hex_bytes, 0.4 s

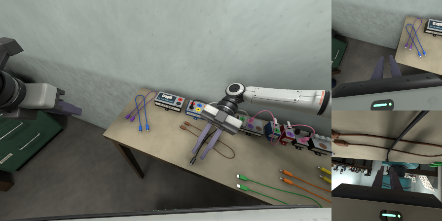R 114 413 156, -57 43 -70, 78 0 -63, 21. L -304 303 252, -2 88 47, 100 1 4, 21. Base. Head -2 50. Camera 1339, 0 76 65, 100 0 0

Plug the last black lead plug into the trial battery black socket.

8217FE8227DB7DA7EBD66800800800800800800D66800800800800800
